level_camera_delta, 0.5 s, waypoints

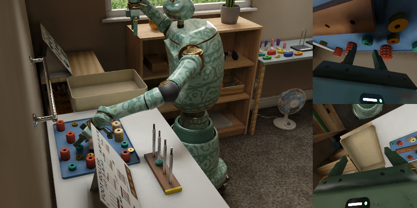R -119 522 1848, -1 100 0, 16 0 -99, 110. L -348 879 1279, -64 75 18, -26 1 -97, 48. Base. Camera 933, 0 47 88, 100 -1 0

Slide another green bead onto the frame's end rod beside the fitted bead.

R500500500 L500530498500501500500 B500500500
